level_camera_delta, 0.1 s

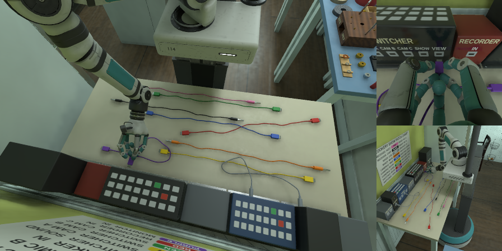R -280 676 181, -19 48 -86, -50 70 51, 23, tips 0 -28 146, 27 -9 147, 4 8 144, 12 -17 93, -9 -1 144. Base. Camera 735, -6 91 41, 100 7 0

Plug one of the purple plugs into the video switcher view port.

R499499493499500502499t500500500i500500499m490491491r500500500l512508491
